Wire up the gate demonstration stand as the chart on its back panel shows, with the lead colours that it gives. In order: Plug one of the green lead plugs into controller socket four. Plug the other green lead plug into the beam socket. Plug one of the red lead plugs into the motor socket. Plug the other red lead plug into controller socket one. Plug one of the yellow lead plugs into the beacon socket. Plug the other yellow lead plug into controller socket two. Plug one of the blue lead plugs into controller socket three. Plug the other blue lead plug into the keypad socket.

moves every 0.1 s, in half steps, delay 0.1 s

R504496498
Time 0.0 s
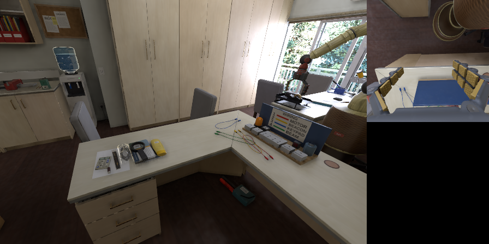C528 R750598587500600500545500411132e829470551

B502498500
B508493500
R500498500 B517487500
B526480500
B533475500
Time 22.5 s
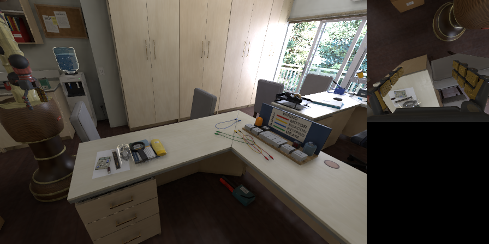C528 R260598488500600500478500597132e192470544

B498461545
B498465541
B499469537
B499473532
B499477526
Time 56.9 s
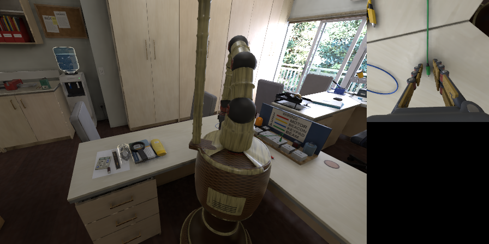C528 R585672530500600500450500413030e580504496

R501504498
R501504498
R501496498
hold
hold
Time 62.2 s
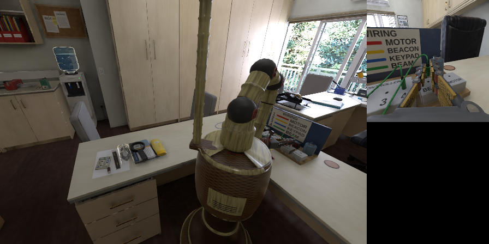C528 R691652474599500510510500401011e635550479

hold
hold
R499498497
hold
R496500499
R494504500
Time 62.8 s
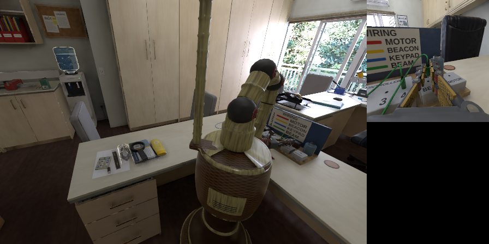C528 R691653474599500510510500401011e635550479

R494506500
R496506499
R496506499
R498508499
R498508499
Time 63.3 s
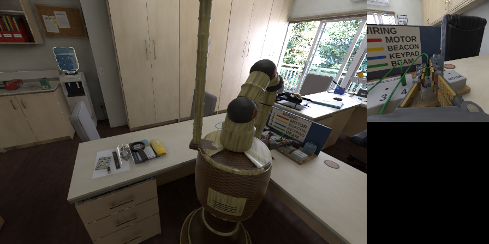C528 R690655474599500510510500401011e634552480

R499506497
R496508499
R496510499
R498512499
R498512499
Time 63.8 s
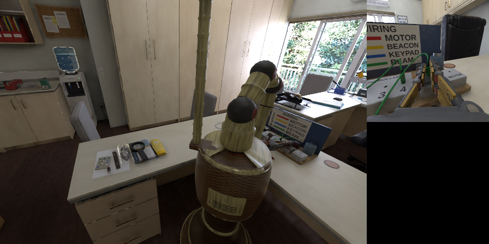C528 R691657474599499510510500401011e635555480

R500514500
R498514499
hold
R496510499
R496506499
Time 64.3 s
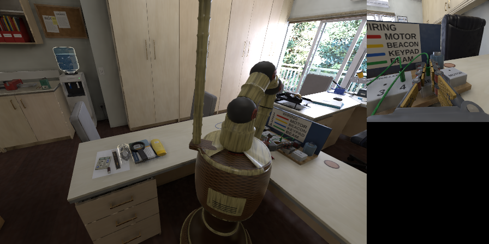C528 R691658474599498510510499400011e635557480

R496500499
R498498499
hold
hold
R498496499500500500500
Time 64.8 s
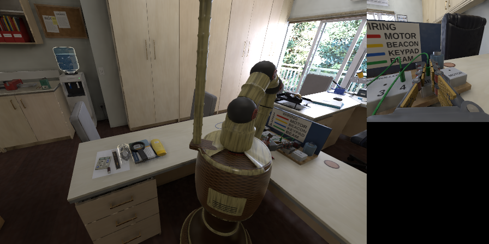C528 R691658474600500510510499400011e635556480

hold
hold
hold
R496496499500500500513
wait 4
R499496497
hold
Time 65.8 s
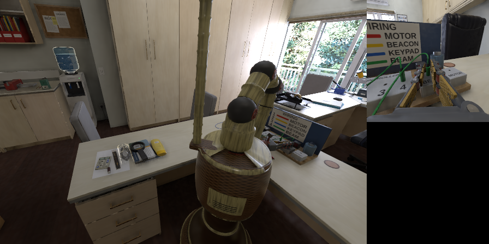C528 R690658474600500510510499400021e634556480

hold
R496496499
R476494496502500501500
R449492494502500501506
R418482493504500501500
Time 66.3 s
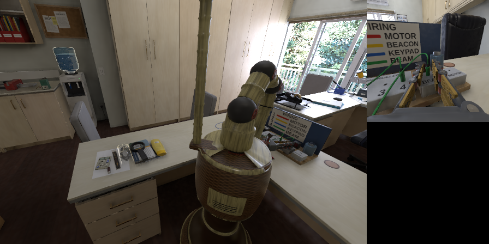C528 R689658474600500510510499400024e634555481

R404472490507506504500
R426464489527524509500
R457464490549542512500
R482468492564554510500
R492472493566558509500
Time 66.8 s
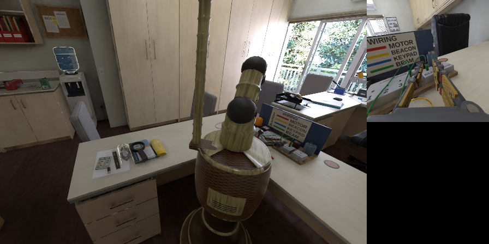C528 R671651471600505496495518402030e612546492

R496476492568558505500
R493482489568558505500
R491488489568558503500
R489490488566558503500
R489492488565560502500
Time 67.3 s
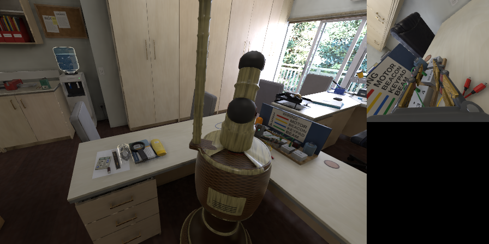C528 R668647469587524457453566442030e604526490

R487494487565562502500
R487496487563564499500
R487498487561564499500
R489500488558566498500
R489500490556568495500
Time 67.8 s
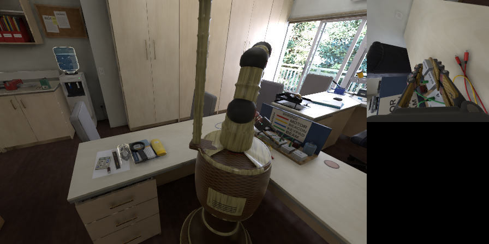C528 R665646467558554439441580515030e608510479

R488500492554570494500
R486500491554570494500
R489502490551572493500
R489504490549572493500
R488506492544574493500
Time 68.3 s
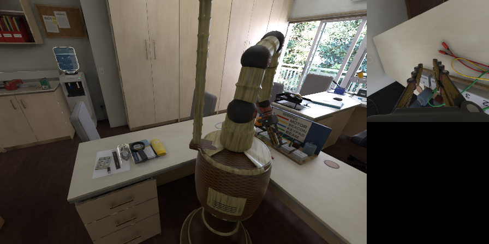C528 R661647464525580446476559577030e613499464

R487508494542576493500
R491510495540578492500
R492512498539578491500
R494514498534578492500
R496516499532580491500
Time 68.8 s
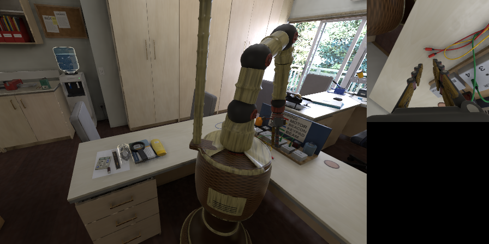C528 R659650463503595470539526588030e616494451

R497518501530580491500
R497518501526580492500
R496524501521574492500
R498528499517564493500
R498534499512540495500
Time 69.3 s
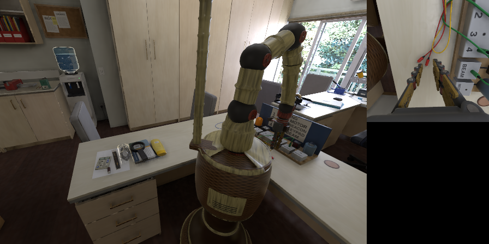C528 R659656464498600495590504544030e619494443

R498536499505516497500
R498524499
R498508499
hold
hold
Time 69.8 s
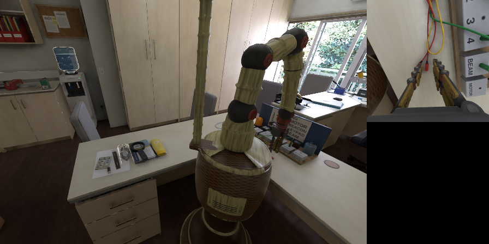C528 R659663464500600500596500527030e623498443

hold
hold
R496496499
hold
hold
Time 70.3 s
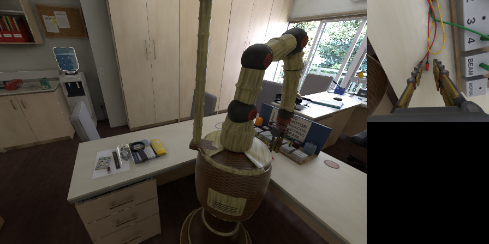C528 R659663464500600500596500527030e622498443

hold
R490502491500514500491
R481508481500530500500
R476510476500542500500
R478510476501550498500
